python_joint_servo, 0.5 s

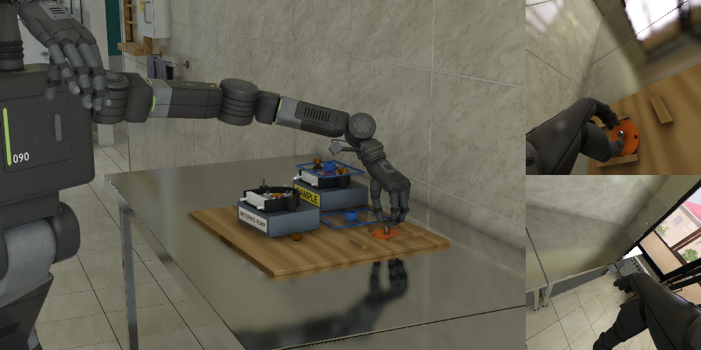R joints 112 42 -66 97 -99 105 -129, 463 -198 451, 0 0 -100, 100 0 0, 96, tips 15 -12 123, 21 106 124, 4 106 125, -13 107 122, -28 104 102. L joints 68 73 -84 40 130 -53 -60, 446 684 51, -1 0 -100, -98 18 1, 24, tips 15 -27 124, 24 -66 126, 6 -66 125, -10 -40 66, -21 -39 60. Torso joints 361. Camera 1436 -937 616, -63 74 -23, 77 64 -2
right.servo_j([1.963, 0.740, -1.148, 1.694, -1.734, 1.833, -2.249])
right.gripper.move(0.096)
right.move_thumb(0.015, -0.012, 0.123)
right.move_index(0.021, 0.106, 0.124)
right.move_middle(0.004, 0.106, 0.125)
right.move_ring(-0.013, 0.107, 0.122)
right.move_little(-0.028, 0.104, 0.102)
left.servo_j([1.188, 1.280, -1.465, 0.693, 2.273, -0.917, -1.056])
left.gripper.move(0.024)
left.move_thumb(0.015, -0.027, 0.124)
left.move_index(0.024, -0.066, 0.126)
left.move_middle(0.006, -0.066, 0.125)
left.move_ring(-0.010, -0.040, 0.066)
left.move_little(-0.021, -0.039, 0.060)
torso.move(0.361)

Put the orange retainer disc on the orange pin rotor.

right.servo_j([1.966, 0.738, -1.147, 1.690, -1.733, 1.835, -2.251])
left.servo_j([1.182, 1.255, -1.535, 0.650, 2.374, -0.897, -1.121])
left.gripper.move(0.004)
left.move_thumb(0.015, -0.037, 0.125)
left.move_index(0.024, -0.054, 0.126)
left.move_middle(0.006, -0.056, 0.125)
left.move_little(-0.021, -0.040, 0.059)
torso.move(0.360)
